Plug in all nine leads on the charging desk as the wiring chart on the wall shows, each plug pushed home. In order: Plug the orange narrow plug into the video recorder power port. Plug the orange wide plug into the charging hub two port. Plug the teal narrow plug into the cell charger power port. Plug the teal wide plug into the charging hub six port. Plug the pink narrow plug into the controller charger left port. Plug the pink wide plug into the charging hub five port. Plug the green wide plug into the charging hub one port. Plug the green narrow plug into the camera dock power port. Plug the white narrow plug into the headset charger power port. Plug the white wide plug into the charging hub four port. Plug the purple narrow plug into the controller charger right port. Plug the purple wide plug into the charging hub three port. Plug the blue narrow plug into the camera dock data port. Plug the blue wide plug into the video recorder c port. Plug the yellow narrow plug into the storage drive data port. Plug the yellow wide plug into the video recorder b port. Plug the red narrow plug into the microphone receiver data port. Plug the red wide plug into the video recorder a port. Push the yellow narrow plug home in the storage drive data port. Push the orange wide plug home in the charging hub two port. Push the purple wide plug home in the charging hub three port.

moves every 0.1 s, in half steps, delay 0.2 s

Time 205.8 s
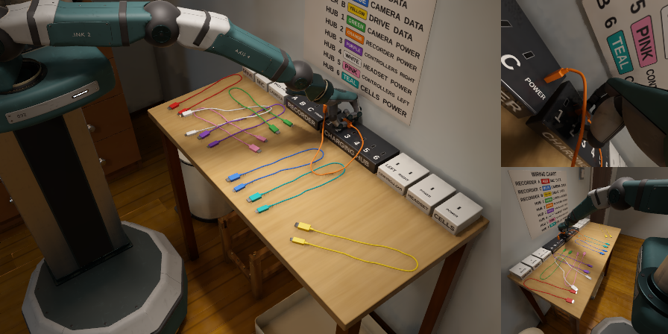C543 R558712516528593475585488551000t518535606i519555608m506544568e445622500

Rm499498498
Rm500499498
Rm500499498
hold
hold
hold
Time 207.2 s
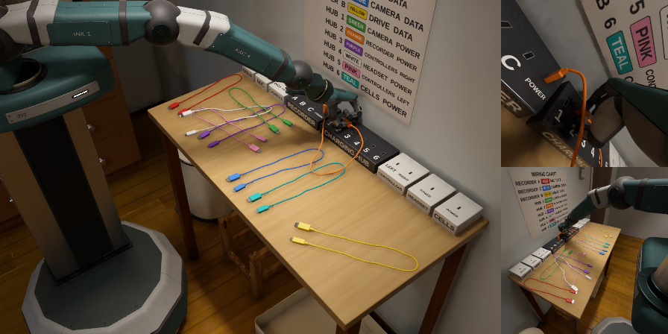C543 R558712516528593475585488551000t518536606i519555608m507543568e445620500

R475446482486490515500m500500497
R460438475483486523500
R441454460480484526500m500501498
R423480448479484528500
R413498440481486531500
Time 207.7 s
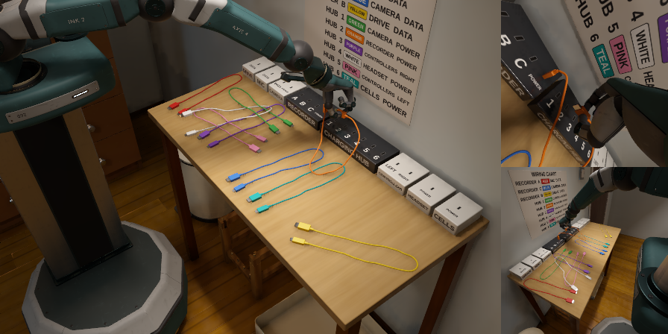C543 R549699510517592465580507560000t518536606i519555608m507543565e444602499

R409502441483484531500m500501499
R406506453485482530500
R403512466487480530500
R401516486487476530500
R402518501490474528500
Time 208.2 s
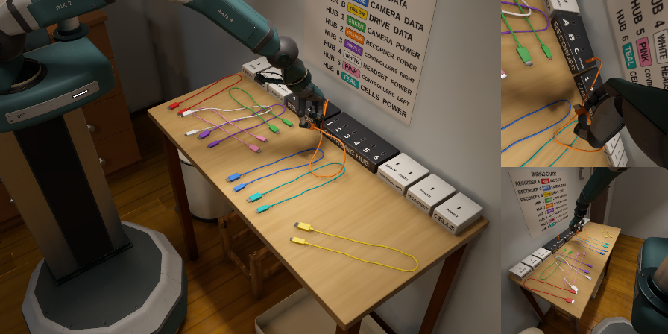C543 R524700497501588453564536568000t518536606i519555608m507545563e440586494

R404518509490472528500
R405520512492472529500
R405520512492472527500
R405522512494472527500
R413534514494472525500
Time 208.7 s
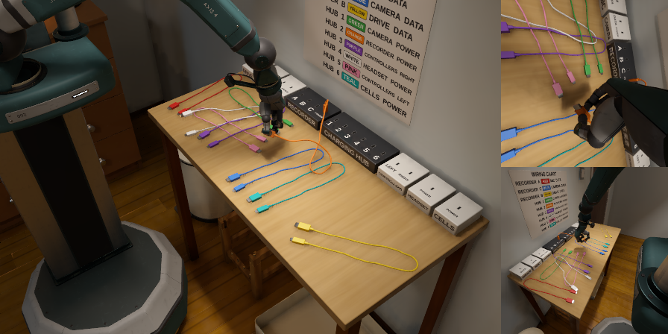C543 R499705498494583444534554577000t518536606i519555608m507545563e437579497

R424548510495476521500
R454554506497486514500
R483552502
R496542501500500502500
R498528500
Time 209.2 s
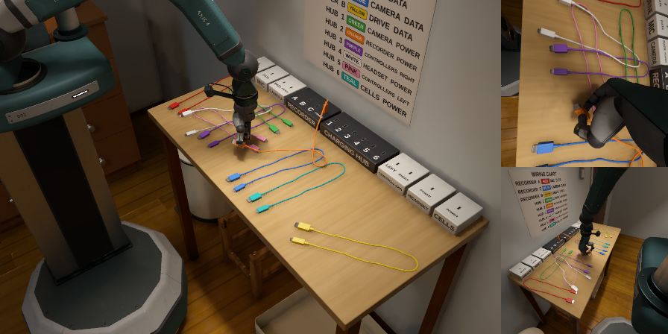C543 R483716500492580441512560579000t518536606i519555608m507545563e438584500

R500514500
hold
hold
hold
R498506498t501510495i502493495
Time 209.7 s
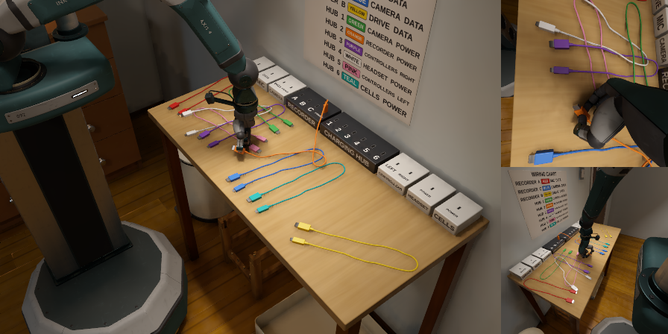C543 R483719501492580441512560579000t518535607i519554608m507545563e439586501

R498504498t500505498i500499498m500499503
R498502498t499496500i498509499m500500506
R497500497t499492501i498515501m500499510
R500496498t499491500i497516501m500499508
R500492500t500493501i498516502
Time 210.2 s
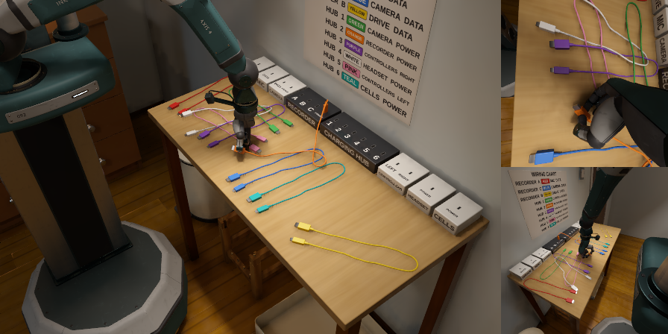C543 R483719500491580441512560579005t517531606i519558605m507544569e439586500

R500486502t500497500i498514502
R500478500t500499500i498510502
R500466500i499503501
R500458498i500496500
R500472500i501494500
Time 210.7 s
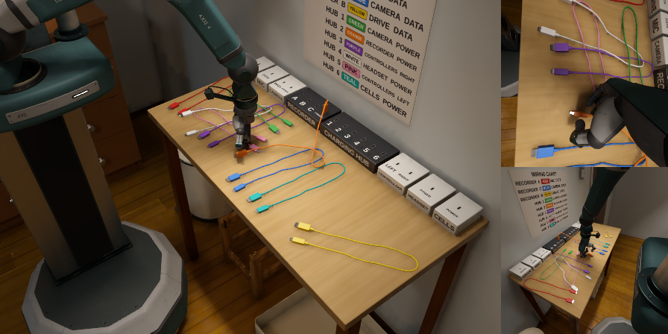C543 R483714500491580441512560579019t517525607i516575608m507543574e438582500

R500490500
hold
hold
R495476503503504486500t500499500i500501500
R490458510506508473500
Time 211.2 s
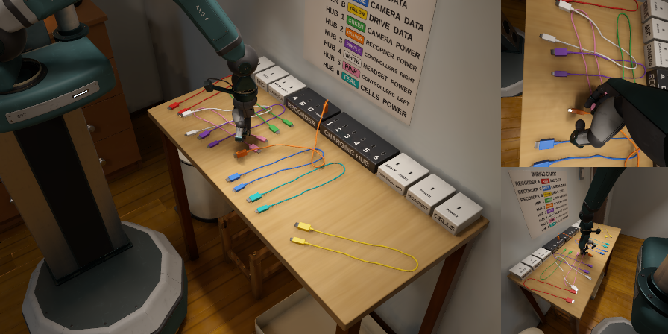C543 R483710501491580441512560579017t517525607i517569608m507543574e436579500

R476460523507508467500
R463476537510504465500
R457486546510500465500
R454492549512500466500
R452494551513498468500
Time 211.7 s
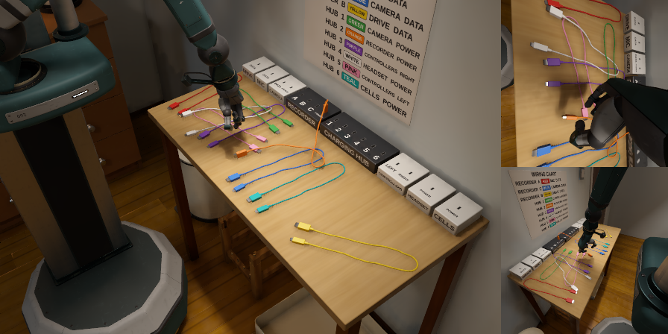C543 R477703508513584447532548582018t517524607i517570608m507543574e427565503

R451496553515496469500
R453496553517496469500
R453496553519496469500
R453496553521494470500
R453498553521494470500
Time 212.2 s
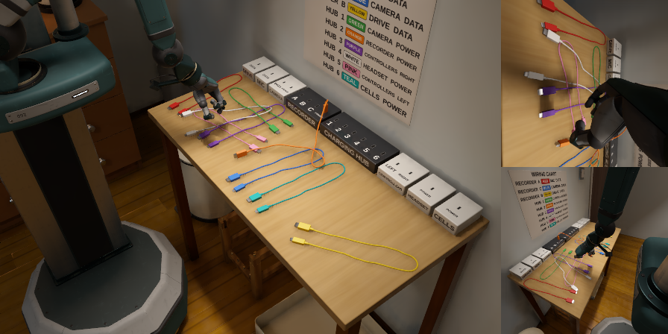C543 R465701522538583460541524588018t517524607i517570608m507543574e422562511

R454498551523492472500
R457498548522492476500
R473498531514494485500
R489500512506498493500
hold
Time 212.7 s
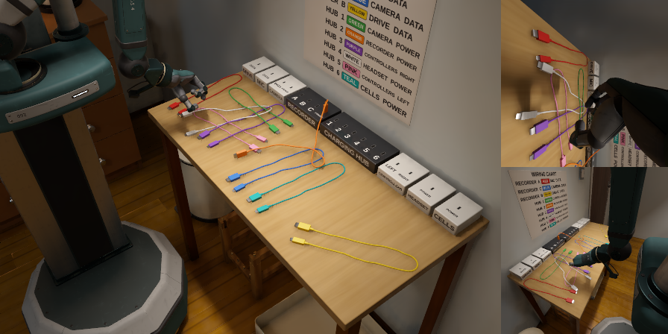C543 R455700534558578477538499592018t517524607i517570608m507543574e423568521

hold
hold
hold
B502500500
B510500500
B522500500
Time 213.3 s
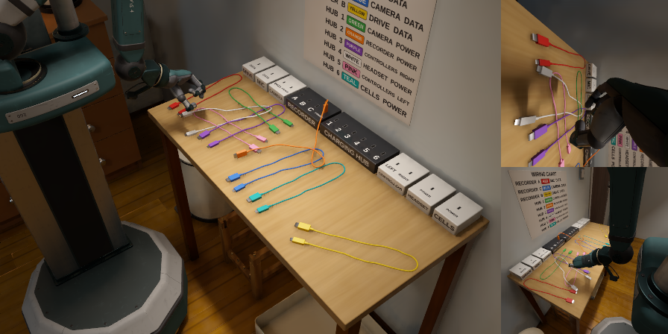C543 R455700534559578478538498593018t517524607i517570608m507543574e423569521

B533500500
B543500499
B551500499
B558500499
B563500500
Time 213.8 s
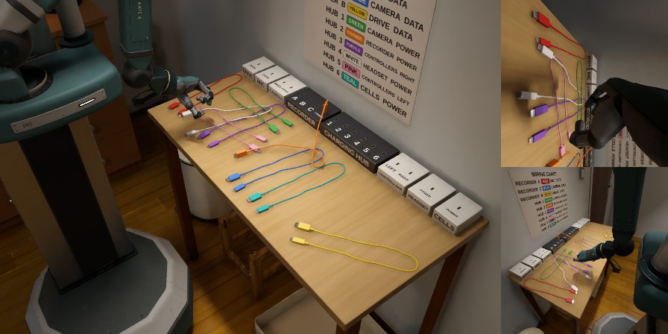C543 R464700521559578477538498592018t517524607i517570608m507543574e433569506

B566500500
R500500500 B568500500
B566500499
B564500499
B558500499
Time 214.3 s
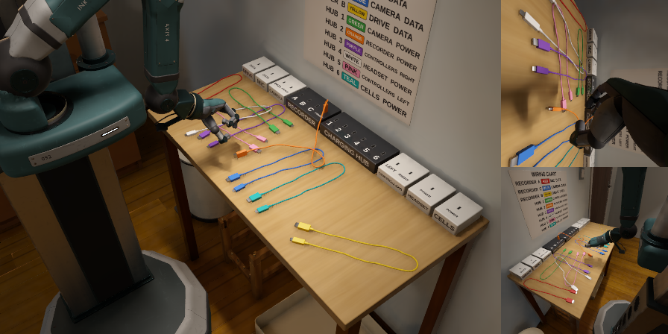C543 R483700492559578477538498592018t517524607i517570608m507543574e453569477

B551500500
B542500500
B533500500
B522500500
B510500500
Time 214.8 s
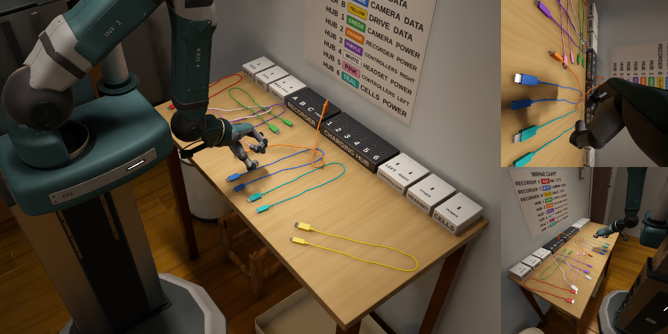C543 R499700469558578477538498592018t517524607i517570608m507543574e467569455

B502500508
B499500523
R500500502 B499500542
B500500555
B500500562
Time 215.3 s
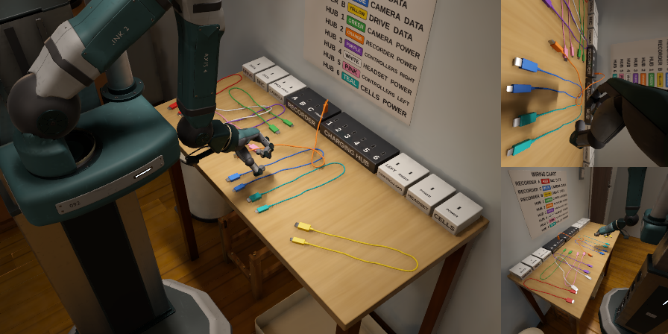C543 R499700470559578480534498594018t517524607i517570608m507543574e467569458

R500500500500500500500 B500500560
B500500551
B500500535
B500500516
R501498498
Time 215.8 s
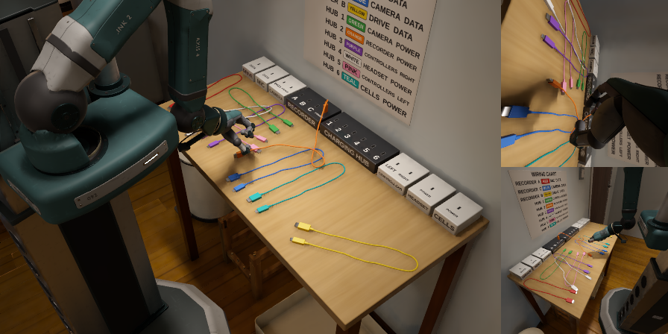C543 R490700491562578492514498599018t517524607i517570608m507543574e461569471

hold
R498500499
hold
hold
hold
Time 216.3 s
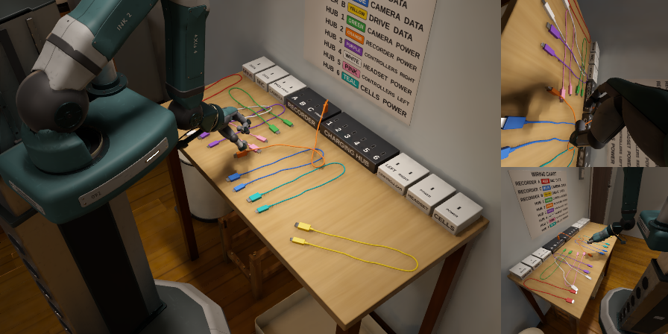C543 R489700492562578493513498599018t517524607i517570608m507543574e461569471

R480512517498492499500
R461526532498484499500
R460538538499482497500
R469542534499486497500
R481540519498490499500
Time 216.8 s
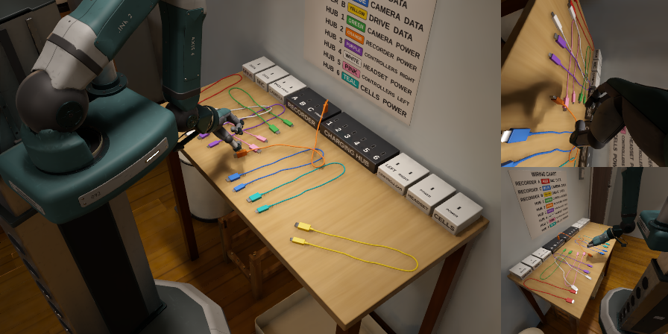C543 R483705497564577498504499600018t517524607i517570608m507543574e459574477

R492534507
R497520501
hold
hold
hold
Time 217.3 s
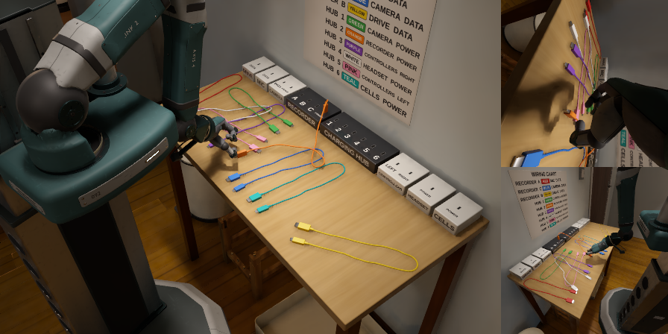C543 R481712500564577500500500600018t517524607i517570608m507543574e460582482

R500500500
R512508506
R532518517500504500500
R538526517500504500500
R528532512
R512530506
R504522502
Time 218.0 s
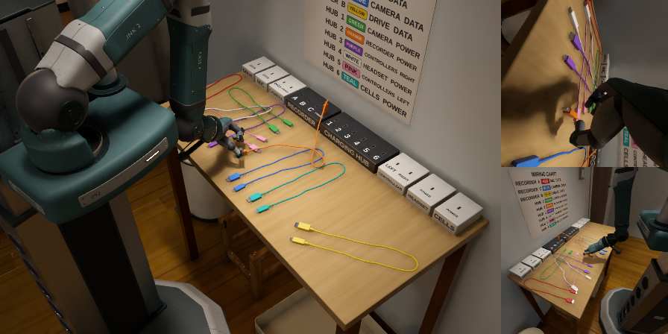C543 R487716502564577498502500600018t517524607i517570608m507543574e462586482

R498514504
R496506512
R494500515500496500500
R494500517500496500500
R494496511
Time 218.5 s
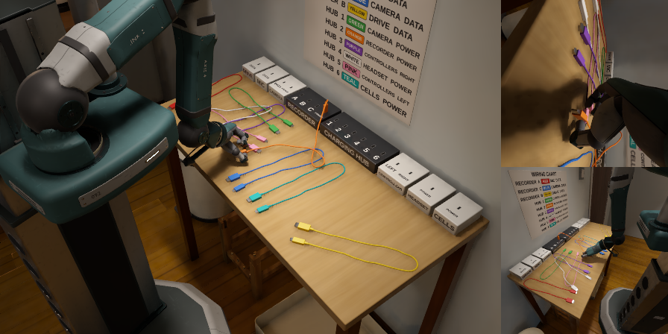C543 R487721504564577499502500600018t517524607i517570608m507543574e462590483

R498488499
R502478488500502500500
R502472483500504500500
R501476485
hold
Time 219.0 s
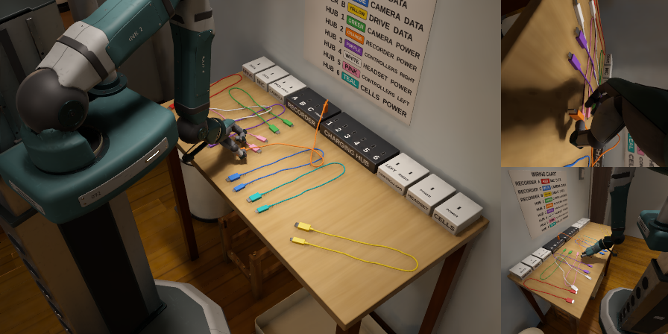C543 R487717505564577499501500600018t517524607i517570608m507543574e462586482

hold
hold
R497508492t500501500i500499500
R497518485500502500500
R497520487
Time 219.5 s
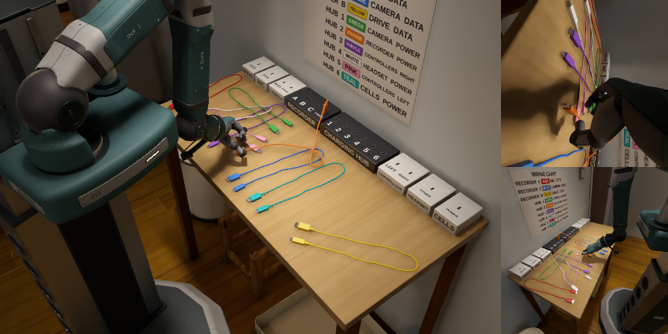C543 R487715503564577499502500600018t517524607i517570608m507543574e462585482

R498516495
R500510496
R503504495
R506500489500502500500
R506500483500504500500
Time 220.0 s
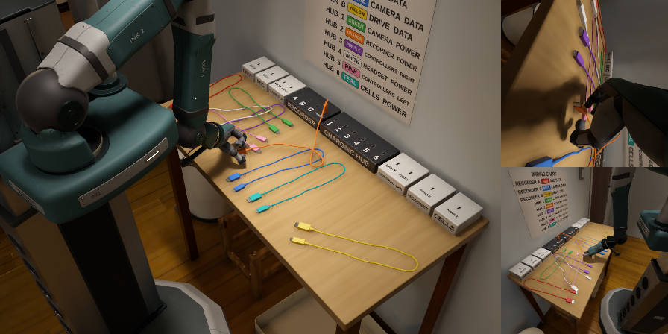C543 R486719501564577498503500600017t517525607i517570608m507543574e463589482

R504504484500504500500
R502508488
R505508487500504500500
R507504481500506500500
R507500479500506500500
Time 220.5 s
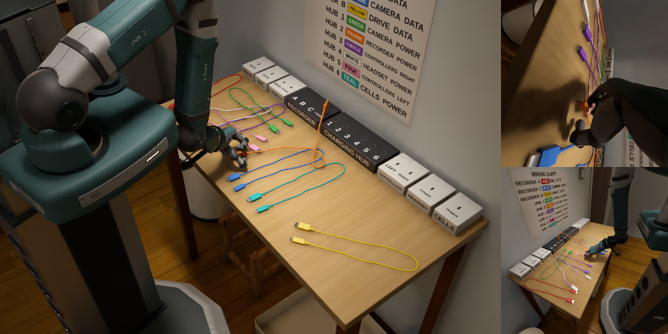C543 R487720497564577496506500600017t517525607i517570608m507543574e466590481

R506500480
R504500488501502498500
hold
R500492500
R499482502
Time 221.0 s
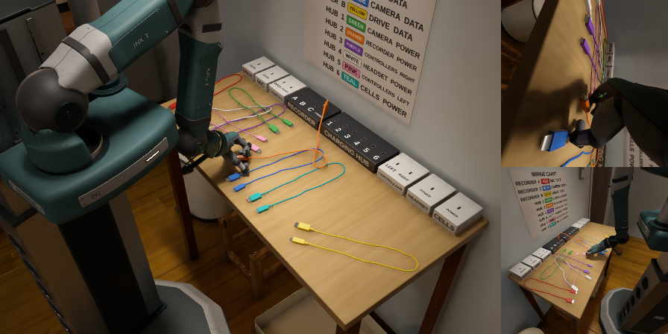C543 R489721493564576494509500600017t517525607i517570608m507543574e468591479

R498472495
R499466488499502502500
R501476489
R500490496
hold
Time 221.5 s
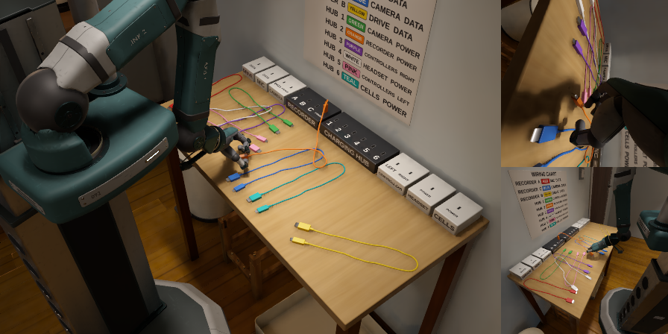C543 R489715492564577493510500599017t517525607i517569608m507543574e466584477

hold
hold
R497502532501494498500
R495504563501488498500
R493506562500488500500
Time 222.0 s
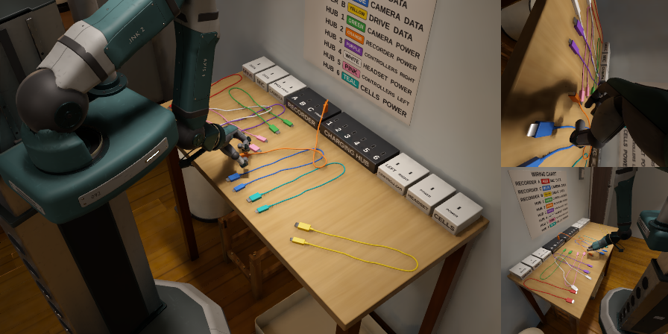C543 R489714494564576495508500600017t517525607i517569608m507543574e465584478

R493506544500492500500
R496510525
R496512512500498500500
hold
hold
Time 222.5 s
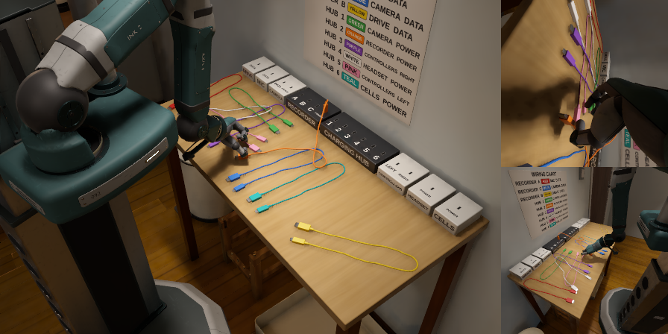C543 R488717504565576499502500600017t517525607i517569608m507543574e462586482

hold
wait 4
R500502500500500500500
R497506501
R496506503
R497502505500498500500
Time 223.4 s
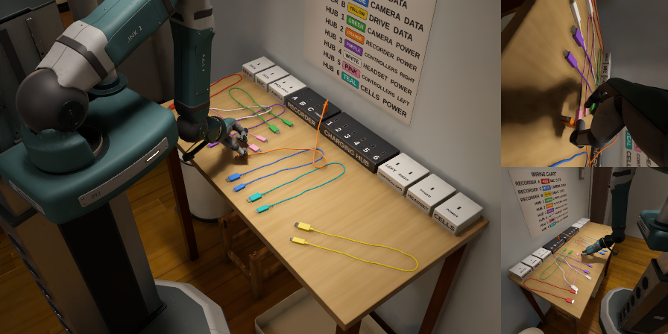C543 R487717505565576499501500600016t517525606i517569608m507543574e462587483

R498500508
R497500510500498500500
R496500512500498500500
R496502512500498500500t502500500
R494502511500498500500
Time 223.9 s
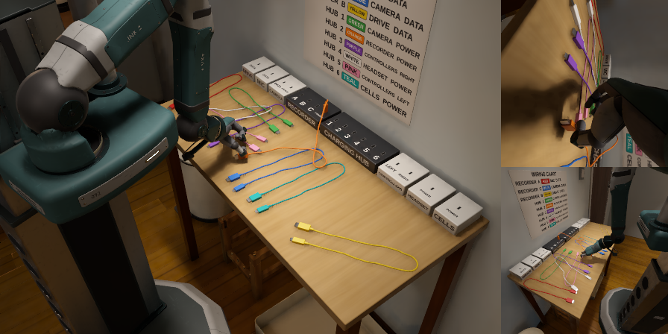C543 R486717507564576500499500600017t516525606i517569608m507543574e461587483

R495504509500498500500t501500500
R495504509500498500500
R495506509500498500500t499500500
R496506507
R497508505
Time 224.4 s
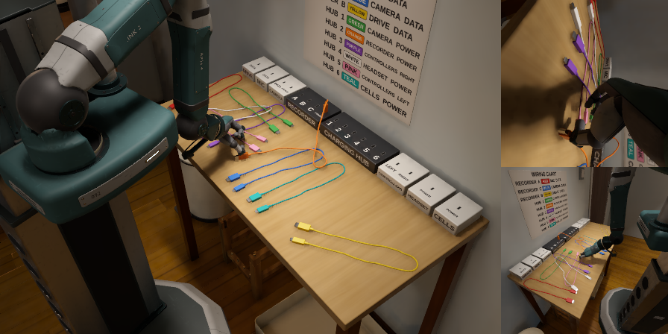C543 R485719509564577502497500600017t517525606i517569608m507543574e460587485

R499508506
R498508504500500500500
Rt502500500
R499506502
Rt504499501
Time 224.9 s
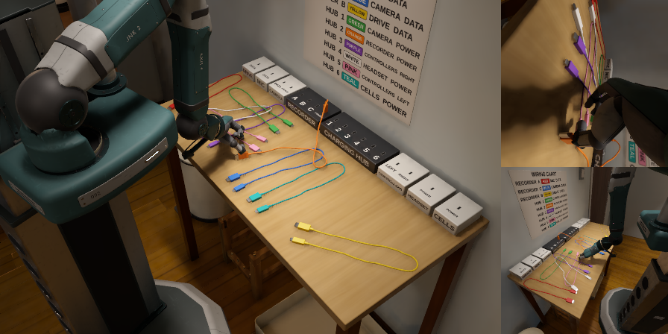C543 R485719510564577502497501600016t515525606i517569608m507543574e459588485

Rt504499501
hold
Rt505499501
R496498503503500499500
R497490501
R500484491503502499500
R505478478503506499500
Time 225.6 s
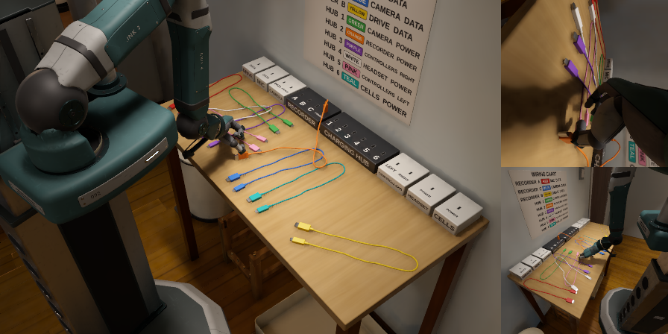C543 R485719510564577502497501600017t518524607i517569608m507543574e459587485

R508480466503508499500t498500500
R509486462500508500500
R506492471500506500500
Rt499501500
hold
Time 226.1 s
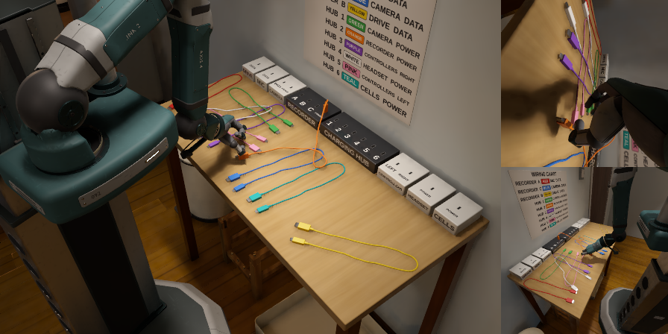C543 R487714503564577499502499600017t518524607i517569608m507543574e461583481

hold
hold
hold
R501500498
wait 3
R504506509
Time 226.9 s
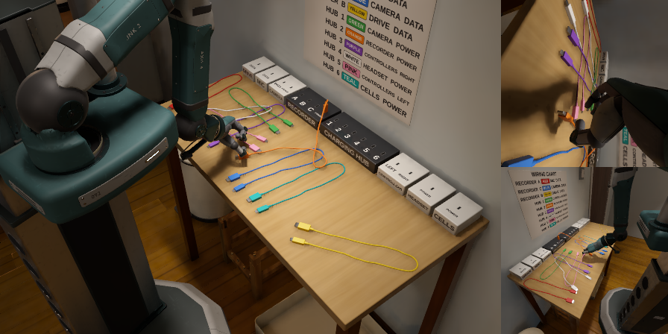C543 R487714502564576499503499600016t518525607i517569608m507543574e462584481

R508514515497498501500
R505516512
R503514504
R500512500
R500508500
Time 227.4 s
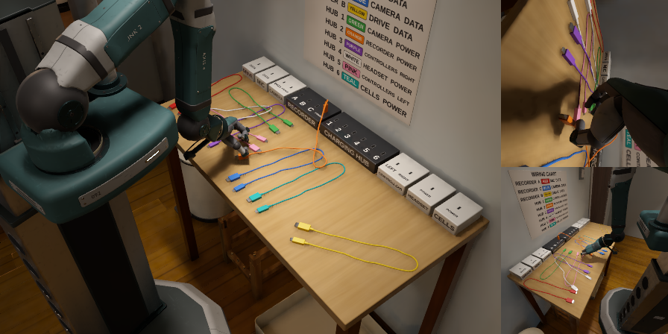C543 R488717504564577498502500600016t518525607i517569608m507543574e462586482

R499506502t500499500
hold
R500504500t502499501
hold
R497502505
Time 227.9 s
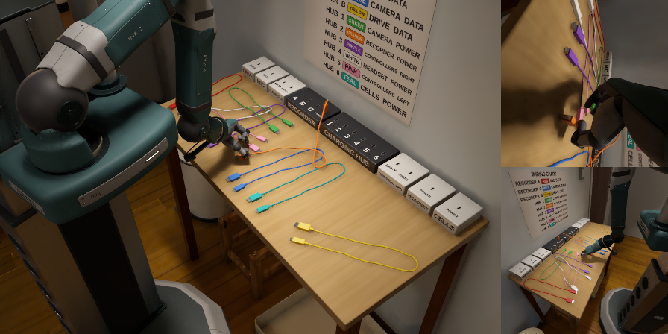C543 R488718504564577498502501600016t515525605i517569608m507543574e462587482

R497502510501498498500
R496504512501498498500t503499502
R495504513500498500500
R496504512500498500500t504499501
R496506512
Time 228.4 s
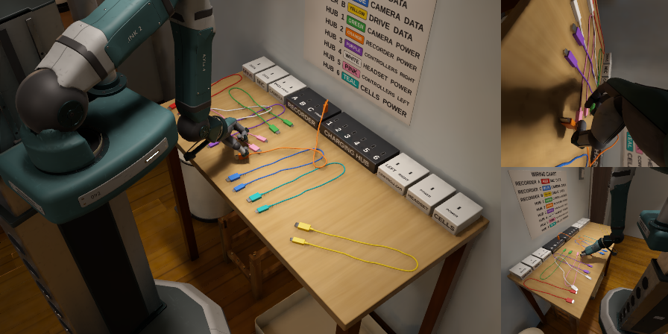C543 R488718506564577499500500600017t515525606i517569608m507543574e461587483

R495508509500498500500t505499501
R495510509500498500500
R494512511
R494514511502498501500
R494514508t504497502
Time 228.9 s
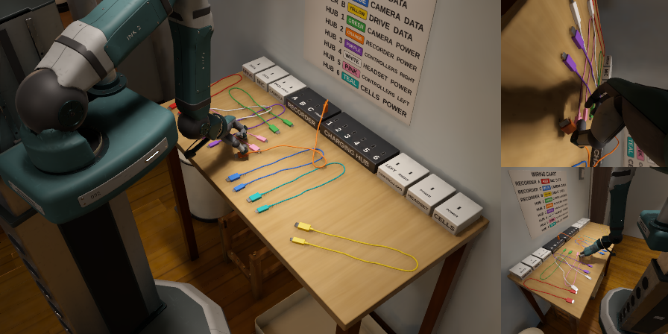C543 R487718509564577500498501600015t517526606i517569608m507543574e460587484

R495506506t500499501
R495506504
Rt501500500
Rt501500500
hold
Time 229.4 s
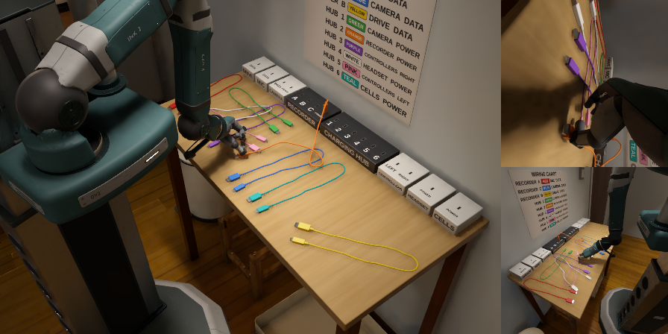C543 R486720510564577501498500600017t517524607i517569608m507543574e460589485

R500502500501500498500
hold
hold
Rt501501500
hold
